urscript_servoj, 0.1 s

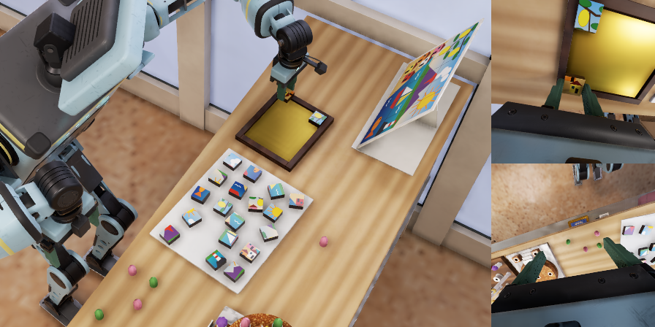R joints 152 58 -92 127 -60 100 -109, 357 -244 224, 0 0 -100, 0 100 0, 110. L joints 134 85 -104 106 -88 91 18, 423 499 58, -1 0 -100, -4 -100 0, 35. Torso joints 383. Base. Camera 1023 -700 1579, -29 50 -81, 82 57 5
servoj([2.6532, 1.0183, -1.6023, 2.2202, -1.0430, 1.7477, -1.8965]) # right
rq_move(0) # right
servoj([2.3392, 1.4811, -1.8167, 1.8469, -1.5360, 1.5890, 0.3226]) # left
rq_move(174) # left
set_torso([0.383])
set_base([0.000, 0.000, 0.0000])

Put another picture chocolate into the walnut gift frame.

servoj([2.3368, 1.4812, -1.8167, 1.8459, -1.5373, 1.5884, 0.3302]) # left
rq_move(183) # left
